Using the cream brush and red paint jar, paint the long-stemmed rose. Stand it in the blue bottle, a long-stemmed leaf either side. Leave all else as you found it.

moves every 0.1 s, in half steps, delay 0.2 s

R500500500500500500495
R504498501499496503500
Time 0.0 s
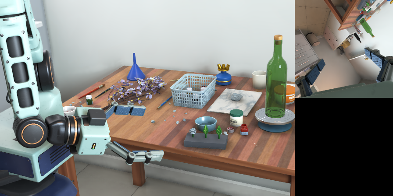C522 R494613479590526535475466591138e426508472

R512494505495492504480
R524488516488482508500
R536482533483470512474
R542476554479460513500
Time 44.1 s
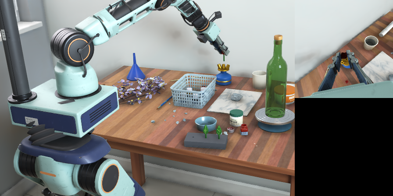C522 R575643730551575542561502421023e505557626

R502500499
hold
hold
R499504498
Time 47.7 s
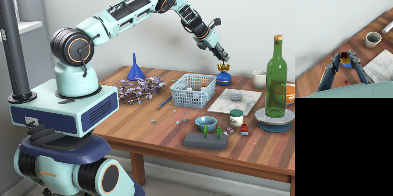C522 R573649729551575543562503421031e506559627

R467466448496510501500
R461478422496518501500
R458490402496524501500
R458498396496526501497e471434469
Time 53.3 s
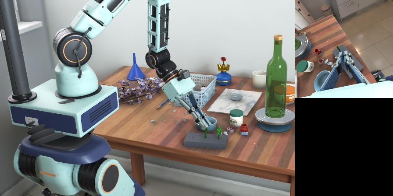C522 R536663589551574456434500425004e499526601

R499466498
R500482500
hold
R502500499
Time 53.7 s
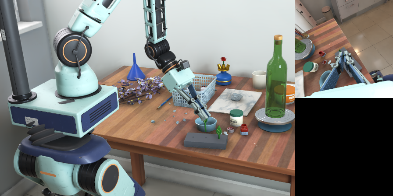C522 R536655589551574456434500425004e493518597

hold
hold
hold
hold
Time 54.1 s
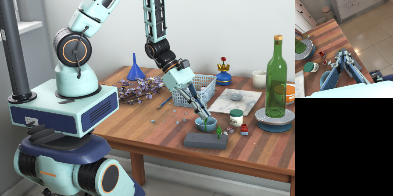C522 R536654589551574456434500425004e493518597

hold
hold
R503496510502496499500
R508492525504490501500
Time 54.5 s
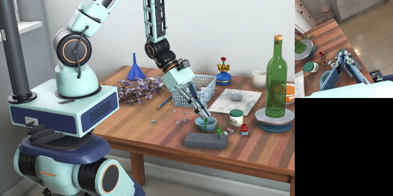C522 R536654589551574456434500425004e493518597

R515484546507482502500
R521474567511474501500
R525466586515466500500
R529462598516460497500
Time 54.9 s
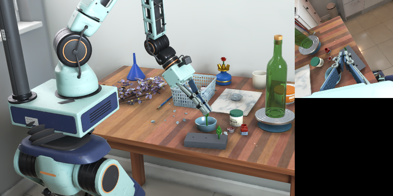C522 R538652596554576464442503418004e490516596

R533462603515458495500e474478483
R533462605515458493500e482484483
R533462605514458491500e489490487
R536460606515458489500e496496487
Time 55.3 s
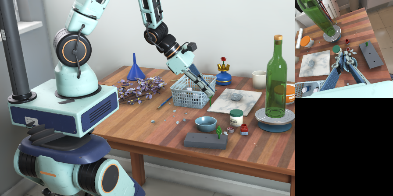C522 R545644618563577490469513406004e483510594

R538462606515458487500e508502487
R540466605513458488500e519510486
R543474604510460493500e529516486
R550482604510462497500
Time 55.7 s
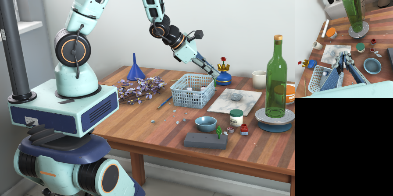C522 R552635641568571518501524403004e482509591

R554492603508464504500
R556502602504466511500
R555508600500470515500
R553508601500472513500
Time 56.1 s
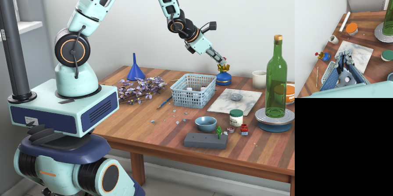C522 R563632664559570540527529408004e489513591

R550508606501474510500
R548510604501474510500
R546512605502474508500
R545512603504476507500
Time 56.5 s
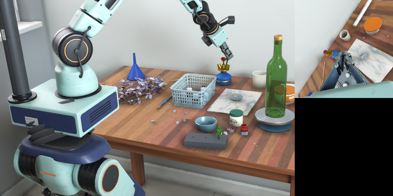C522 R574634687541575551543533416004e495522603

R541514596504478505500
R537518591504478505500
R530522583506482505500
R522526571505486503500
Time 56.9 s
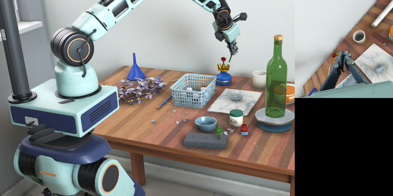C522 R583636708527577558556536426004e502540617

R511526547504490501500
R501524529
R500512513502498499500
R499504504
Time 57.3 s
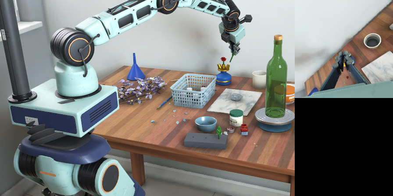C522 R587642721519576562563539433004e507561625

hold
hold
hold
R500504500
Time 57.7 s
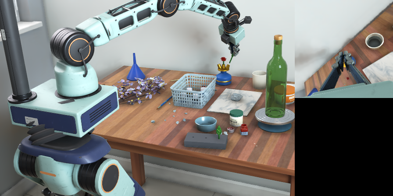C522 R587643722519576562563539433004e508564626

R498508501
R497508503
R495508504498500501500
R495508504
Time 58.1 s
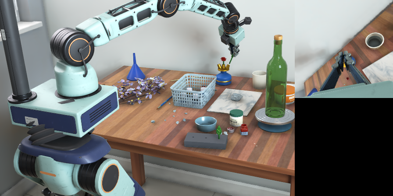C522 R586644722519576562563539433004e508564626

R497508503
R496510501
R496510501
R496510501
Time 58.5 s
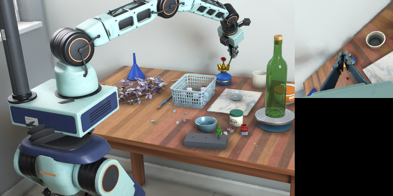C522 R586646723519577562563539433004e507565627

R496512501
R494512502
R496510501
R498506501
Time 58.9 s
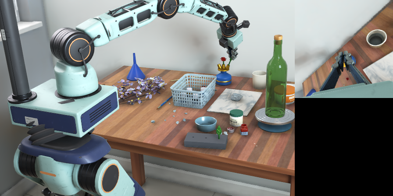C522 R585648724519576562563539433004e507566627

R498504501500500500510
R498502501500500500507
hold
hold
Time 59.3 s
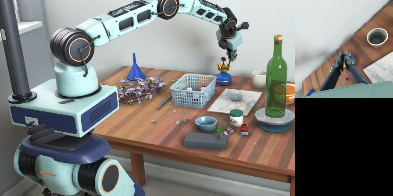C522 R584649724519576562563539433007e507566628

hold
hold
hold
hold
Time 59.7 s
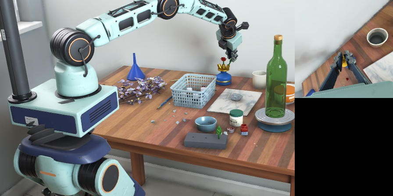C522 R584649724519576562563539433013e507566628

hold
hold
hold
hold
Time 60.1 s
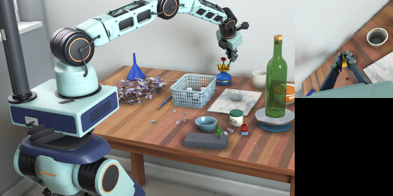C522 R584649724519576562563539433013e507566628

hold
hold
hold
R498488492
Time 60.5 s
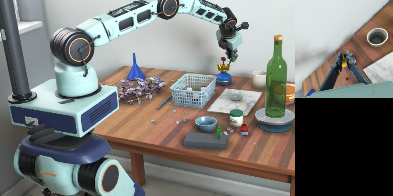C522 R584649724519576562563539433013e507566628

R495474485
R493460473
R490456461499500498500
R486462442496502495500
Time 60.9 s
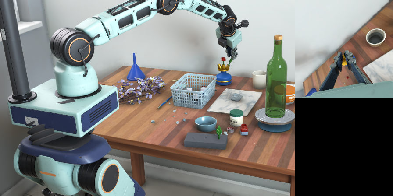C522 R583646722519576562563539433013e507562626

R479470421494504489500
R474482403494506487500
R470490392491508486504
R467502391491512484500
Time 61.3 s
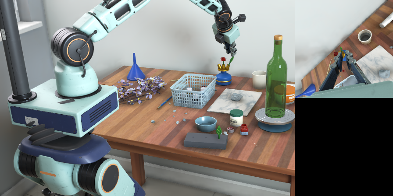C522 R580638707525576560564533431013e505544617

R465508391491516484505
R465514391491522486500
R463520390491526486500
R460526393492532488500e483472461
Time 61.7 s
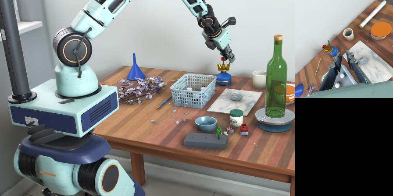C522 R573637683541575552559521422019e500527601

R458528396495538491504e486480477
R455530392496542495500e483482493
R455528397497544499500e482484504
R453526393497548503500e482486508
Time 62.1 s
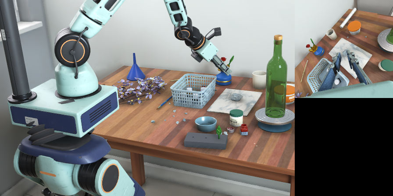C522 R564642660559572536539513409023e497520592

R456522394495548506500e482486508
R456520394494546508500
R455518392495546510500
R458516394495548510500
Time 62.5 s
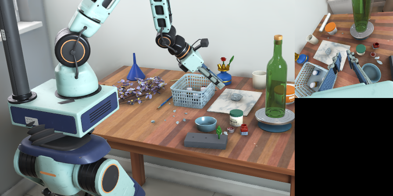C522 R554647636566574512506511401023e493517591

R457516390494548508500e492494501
R459516391494548506500e501500497
R465520396491546505500e508506499
R472524406490540503500e517514501
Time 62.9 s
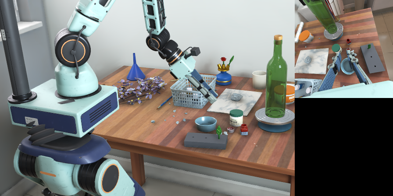C522 R545650612562577487471507404023e489514591

R483526419492532502500
R496522447496520501500
R504520472498510501500
R505512488
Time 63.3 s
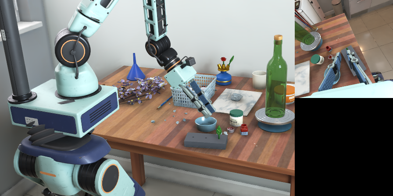C522 R540654592554577467447501415023e492516591

hold
hold
hold
R505508496500502500500
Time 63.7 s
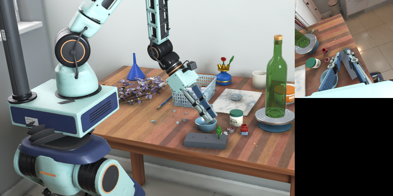C522 R540656590553577465445500417023e495518591

R510516493
R515522489
R519526486
R519526488499500498500
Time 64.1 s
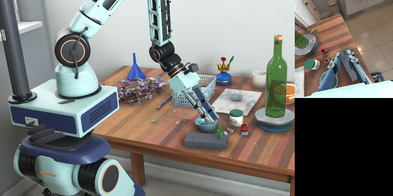C522 R542659589553577464444500417023e496520591

R515524489
R512520492
R510514493
R507508496
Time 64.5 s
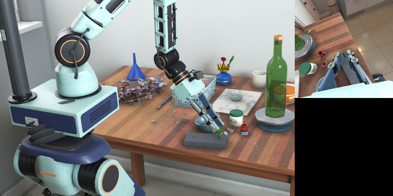C522 R546664586553576464444500417023e502525590

hold
R500500500
R498500501500500500476
hold
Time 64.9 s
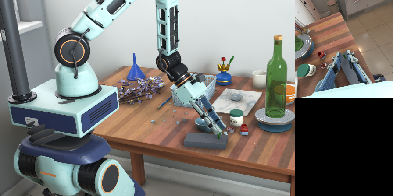C522 R547666585553576464444500417023e503527590

R500500500
hold
hold
hold
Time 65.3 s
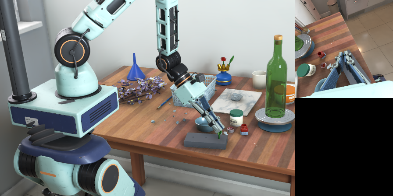C522 R547666586553576464444500417005e503527590

R500498500
R500490500
R500480500
R500468500e478472490
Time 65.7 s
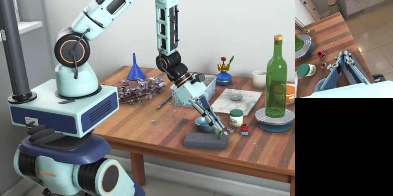C522 R547665585553577464444500417004e503527590

R500458500e469466489
R500460500e468466491
R500466500
R500482500
